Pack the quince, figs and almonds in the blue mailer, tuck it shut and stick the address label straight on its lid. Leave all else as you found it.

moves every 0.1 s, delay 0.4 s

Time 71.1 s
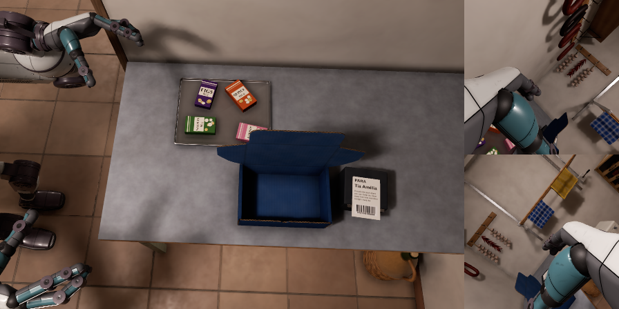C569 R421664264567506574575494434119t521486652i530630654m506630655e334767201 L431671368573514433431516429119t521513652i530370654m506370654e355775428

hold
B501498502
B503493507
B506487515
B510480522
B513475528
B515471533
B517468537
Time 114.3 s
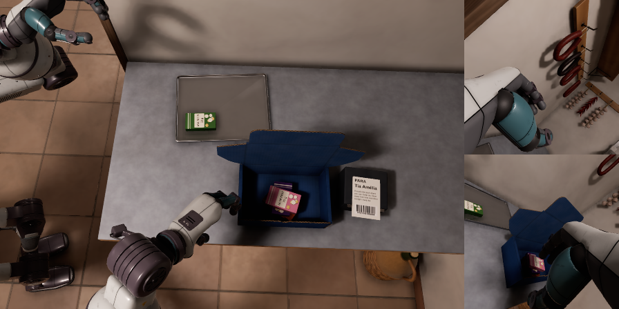C569 R492708283531595503560478577069t521513653i530603655m506602655e417733183 L428644369593503462463521410040t521472653i530412654m506412654e354752415

B499477514
B499476514
B499475514
B499474515
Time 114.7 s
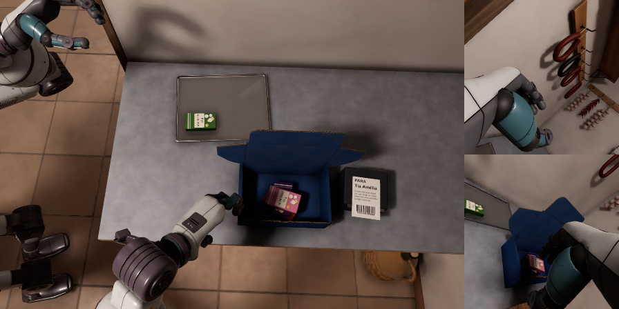C569 R493708282531595504558478579069t521513653i530603655m506602655e423733180 L427644366594503466466521408040t521472653i530412654m506412654e351752409

B499473516
B499472516
B499471517
B498470517
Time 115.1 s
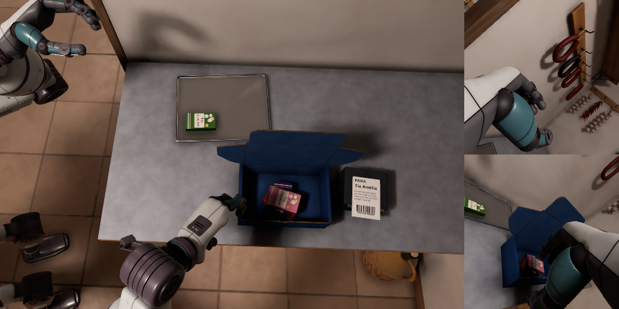C569 R496708281531595506554478581069t521513653i530603655m506602655e430733176 L426644362595503470470521407040t521472653i530412654m506412654e348752402

B498469518
B499469518
B499468519
B499467519
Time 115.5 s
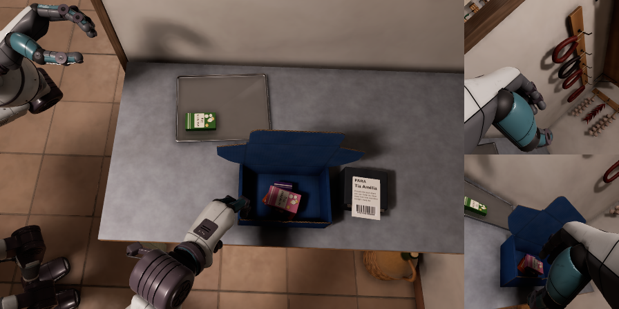C569 R498708280530595507550478584069t521513653i530603655m506602655e437733171 L424644357597503475475521406040t521472653i530412654m506412654e345752393

B498467519
B498466519
B499465520
B499465521
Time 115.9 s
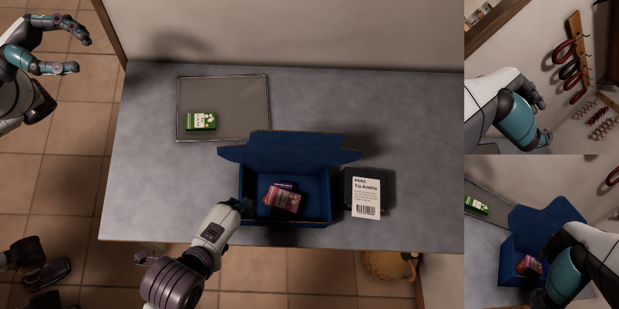C569 R501708279530595509545478586069t521513653i530603655m506602655e446733167 L423644352598503480480521404040t521472653i530412654m506412654e342752383

B499464521
B498463521
B498463522
B498463522
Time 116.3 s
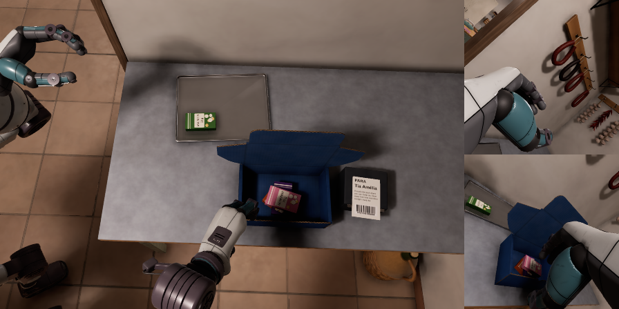C569 R504708278529595511540478589069t521513653i530603655m506602655e456733163 L422644346599503486486521403040t521472653i530412654m506412654e339752373

B499462522
B499461522
B499461523
B498460523
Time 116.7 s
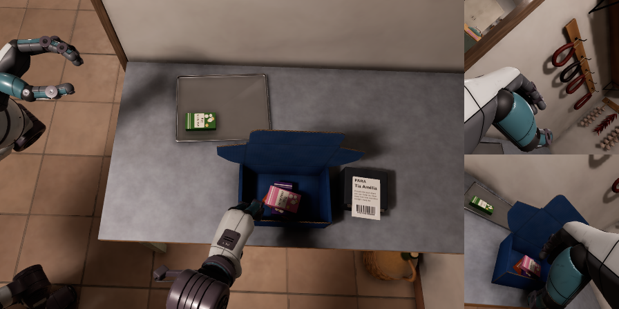C569 R508708277529595513534478591069t521513653i530603655m506602655e467733159 L421644339600503492492521403040t521472653i530412654m506412654e337752361

B498460523
B498460523
B499460523
B499459524
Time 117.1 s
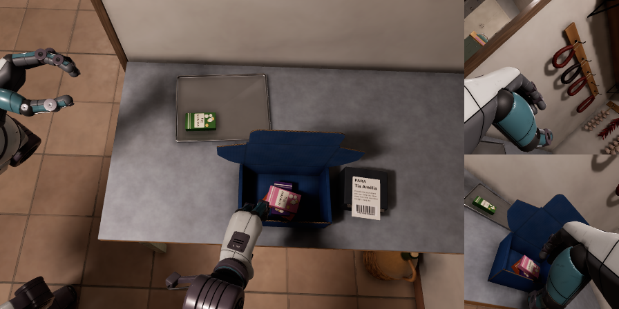C569 R512708276528595514528478593069t521513653i530603655m506602655e479733156 L422644333600503499499521402040t521472653i530412654m506412654e336752349

B499459524
B498459524
B498459524
B498458524
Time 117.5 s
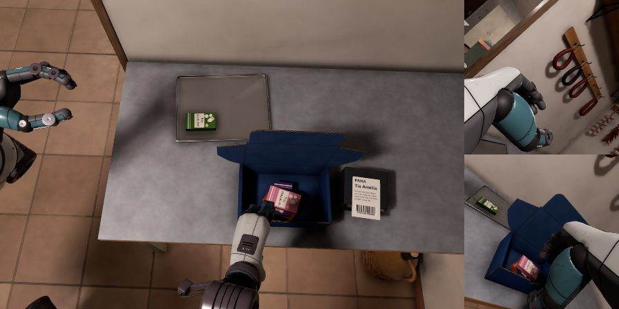C569 R516708276527595516521478595069t521513653i530603655m506602655e492733154 L422644326600503506505521402040t521472653i530412654m506412654e335752336

B499458524
B499458524
B498458524
B498458524
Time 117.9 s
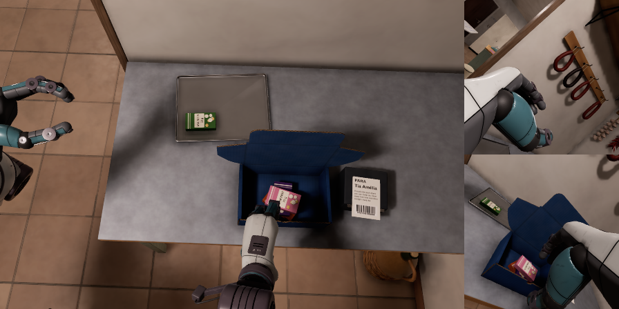C569 R520708276525595518514478596069t521513653i530603655m506602655e505733152 L422644319599503514513521403040t521472653i530412654m506412654e335752322

B499459524
B499459524
B498458525
B498458525
